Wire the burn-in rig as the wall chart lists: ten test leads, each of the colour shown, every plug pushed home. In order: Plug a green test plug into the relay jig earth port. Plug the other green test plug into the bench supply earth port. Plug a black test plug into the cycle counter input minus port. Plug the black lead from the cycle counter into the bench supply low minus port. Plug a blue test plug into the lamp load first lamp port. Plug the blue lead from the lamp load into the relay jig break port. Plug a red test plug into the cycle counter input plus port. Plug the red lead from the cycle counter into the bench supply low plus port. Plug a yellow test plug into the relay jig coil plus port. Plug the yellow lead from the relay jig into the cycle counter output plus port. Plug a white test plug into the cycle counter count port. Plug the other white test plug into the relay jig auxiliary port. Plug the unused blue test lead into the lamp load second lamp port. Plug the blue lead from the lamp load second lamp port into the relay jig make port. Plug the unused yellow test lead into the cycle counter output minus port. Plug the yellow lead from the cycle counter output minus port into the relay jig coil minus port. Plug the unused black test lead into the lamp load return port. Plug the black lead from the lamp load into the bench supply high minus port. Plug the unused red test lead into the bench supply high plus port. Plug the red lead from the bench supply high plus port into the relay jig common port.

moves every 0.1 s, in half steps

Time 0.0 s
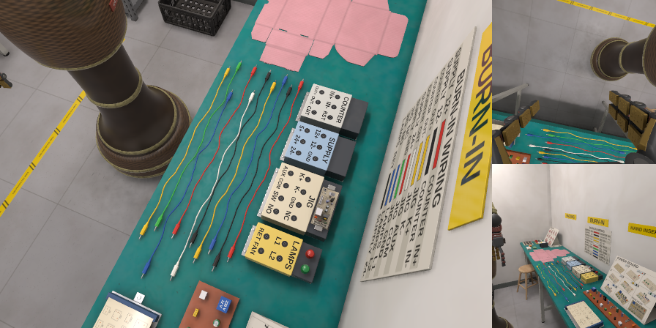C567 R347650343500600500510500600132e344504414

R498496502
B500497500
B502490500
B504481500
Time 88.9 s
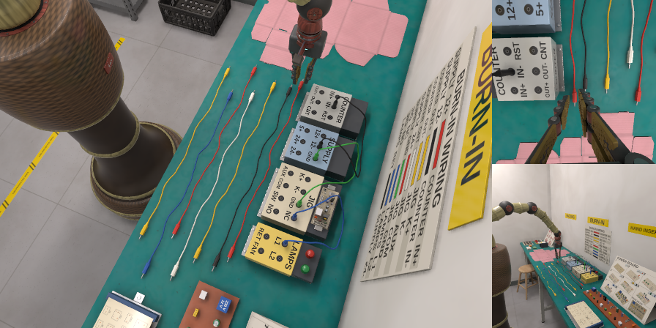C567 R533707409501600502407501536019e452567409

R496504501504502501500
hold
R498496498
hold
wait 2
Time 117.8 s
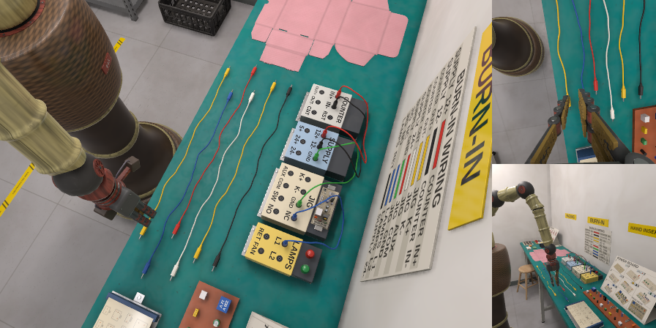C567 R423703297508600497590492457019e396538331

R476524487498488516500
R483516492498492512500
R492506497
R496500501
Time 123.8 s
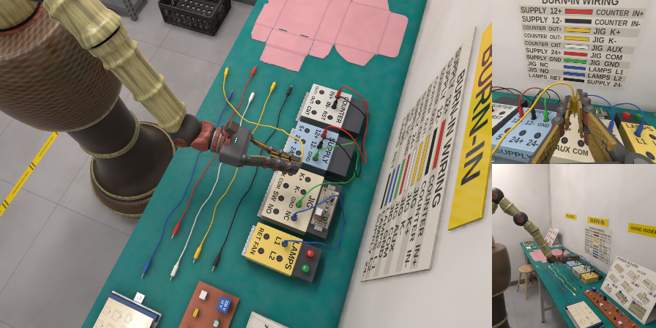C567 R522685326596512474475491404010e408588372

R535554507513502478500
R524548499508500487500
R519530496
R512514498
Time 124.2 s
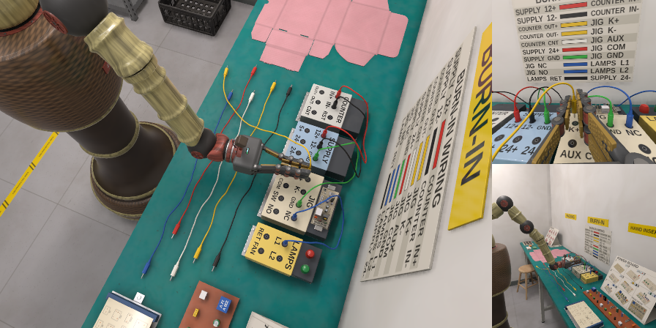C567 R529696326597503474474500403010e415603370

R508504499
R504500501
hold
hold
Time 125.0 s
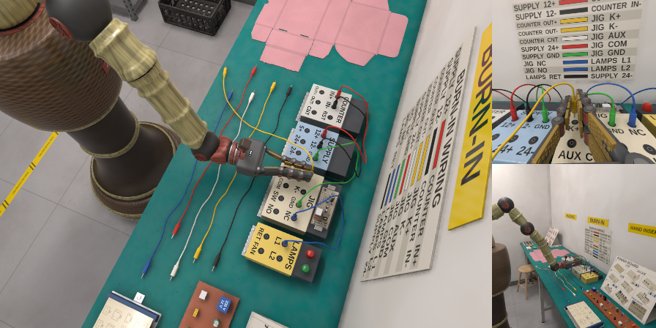C567 R530698325597503474474499403010e416606370

R496514503
R498506502498500500500
R498504502
R496506501
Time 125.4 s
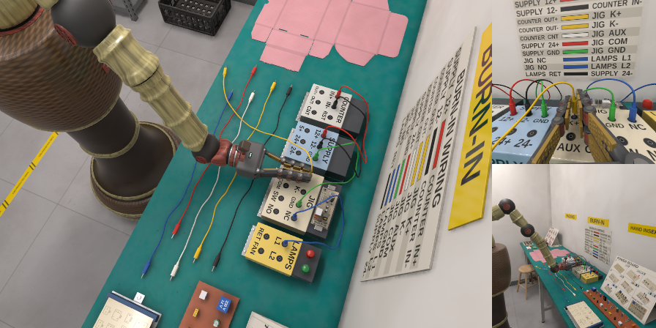C567 R530701325597502474474498403010e416609370

R496508503500500502500
R496514503
R496516503501500504500
R494518503501500506500
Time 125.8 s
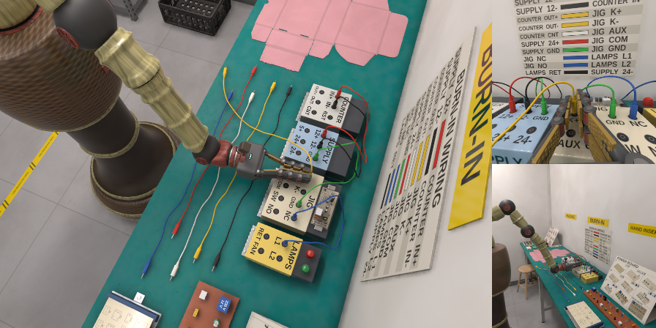C567 R530702325597502474474498403010e416611369

R494518503
R492520503501502506500
R492522503
R492516503501500506500
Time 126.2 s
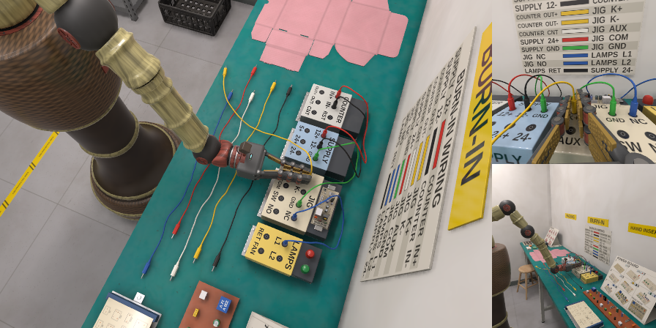C567 R530704325596503474474498403010e416612370

R492512503501500504500
R494508503502500502500
R496502503500500500500
R496498501500500500500
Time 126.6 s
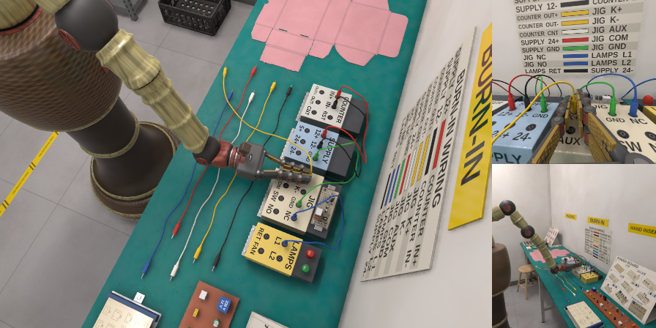C567 R530704325597502474474498403010e416612369

R498496502
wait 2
R498496502500500500510
R498496502500500500509
hold
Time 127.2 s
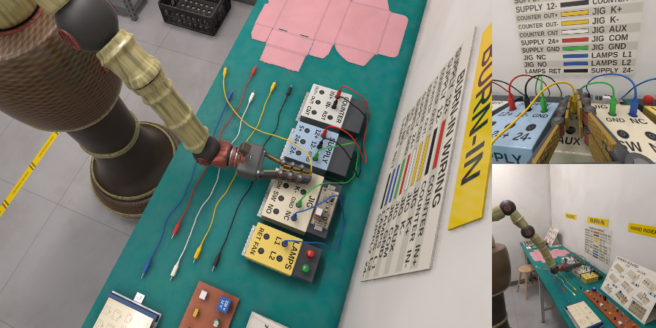C567 R530704325597502474474498403010e416612369

hold
hold
R498494502
hold
hold
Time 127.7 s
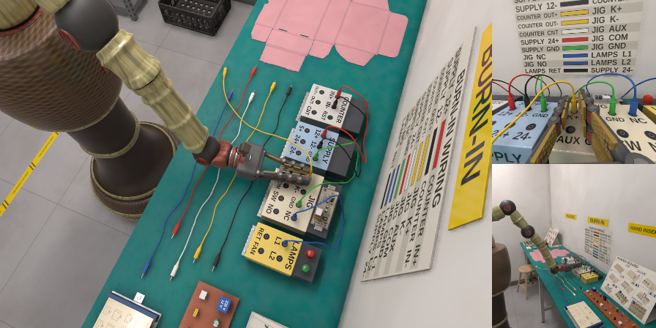C567 R530704325597503474474498403019e416612369

hold
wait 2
R491494505
R481490508
R464476511
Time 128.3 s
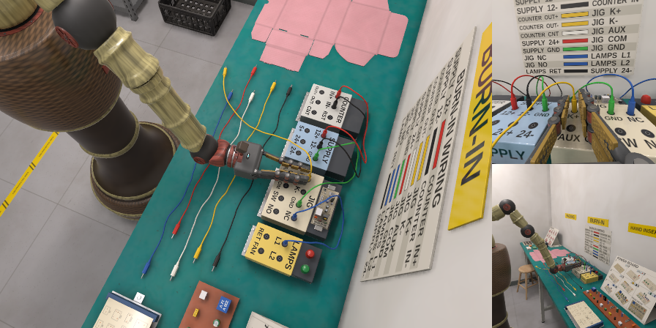C567 R527703326597503474474498403019e416611370

R450464516498500500500
R442448525489498505500
R440444539478494513500
R447448554460488525500
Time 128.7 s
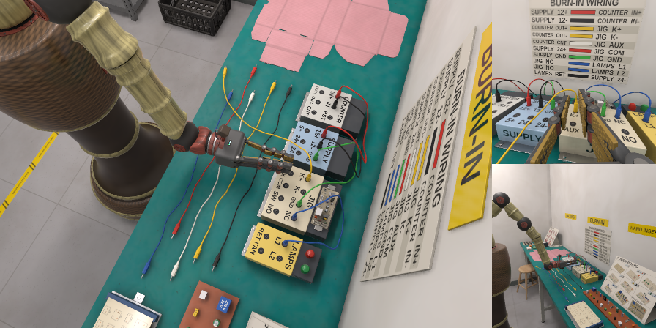C567 R515693332597507476477485404019e410596371

R453460564443484533500
R462472574430476539500
R465480580424468542500
R465484582424460540500
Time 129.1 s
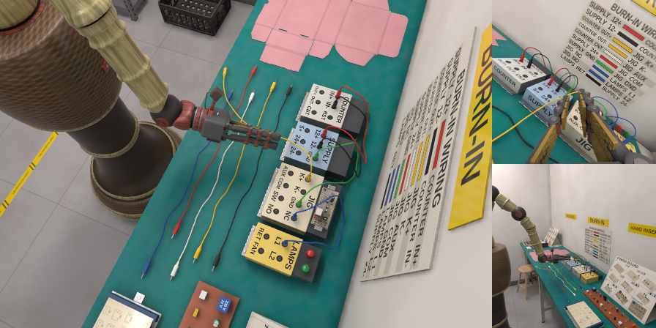C567 R507688348595526485505436423019e405577377

R463488582427454537500
R463492580431450533500
R466496578438444530500
R466500576442438527500
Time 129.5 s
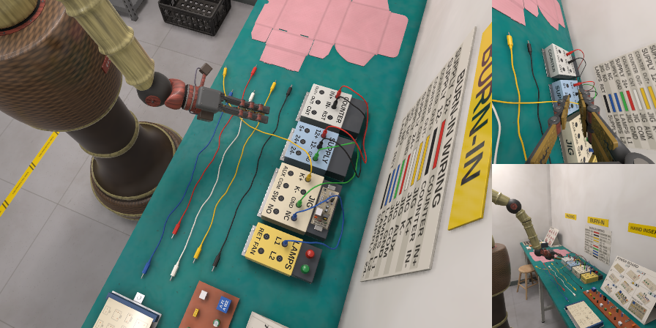C567 R499687364590545502543415470019e399563382

R466504576447434521500
R464506576450430516500
R464506576450428512500
R464504576448426509500
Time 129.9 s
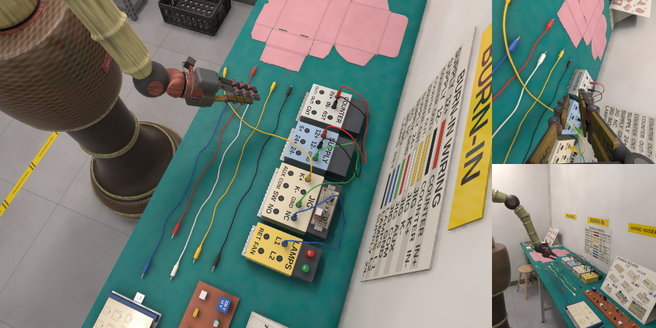C567 R492689380577559524553420528019e397556384

R464504576447426507500
R464506574443428507500
R462508574439426506500
R462508574441424506500
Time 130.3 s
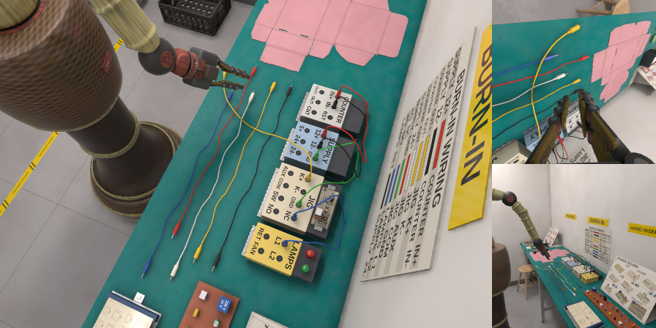C567 R484691396559575531526446580019e396549391

R464508572442420509500
R467510568446418509500
R470510563451416508500
R471516555453414506500
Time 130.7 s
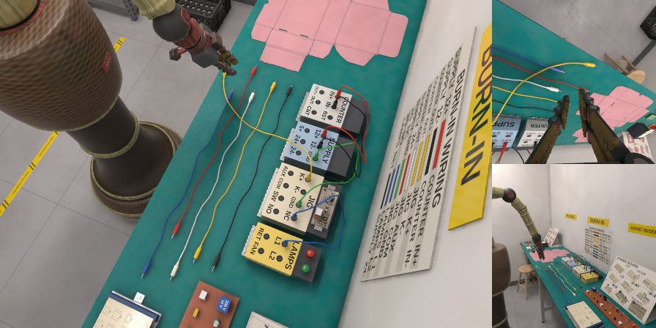C567 R477694410536589527473482595019e400543399

R474520545455414506500
R477524537459414509500
R481526534462414511500
R484526528468418512500
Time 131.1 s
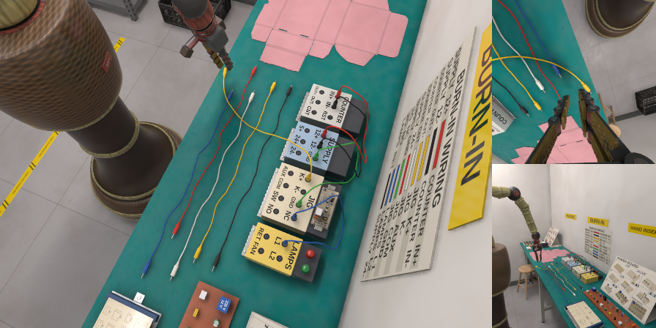C567 R473700418516597515422503562019e414539407

R486524526474424511500
R485522522480434512500
R483524520484442512500
R488522513489454511500
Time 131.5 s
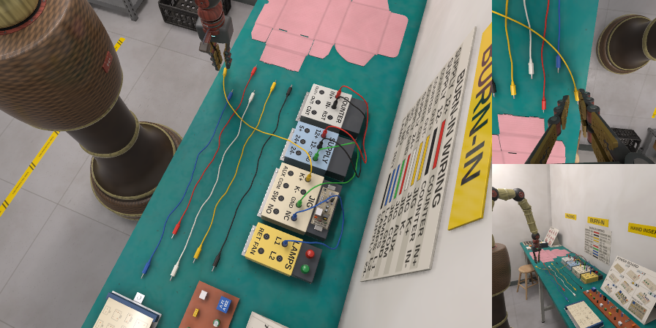C567 R470706423503600506402502519019e427540415

R493516507493472507500
R498508502498488502500
hold
R496498499500500500500
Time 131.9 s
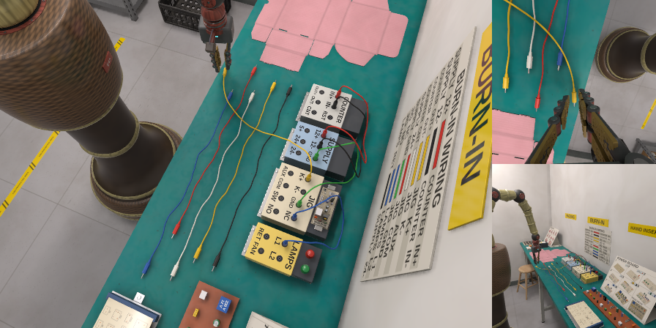C567 R470708424500600504401500510019e430542418

hold
R498496500
hold
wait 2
R497496496
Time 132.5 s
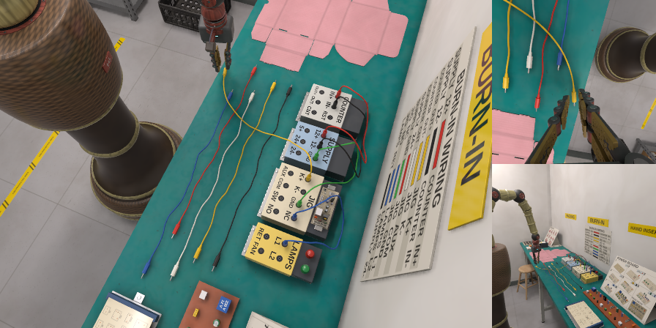C567 R470708424500600503401500510019e430542418

hold
hold
R498498498
hold
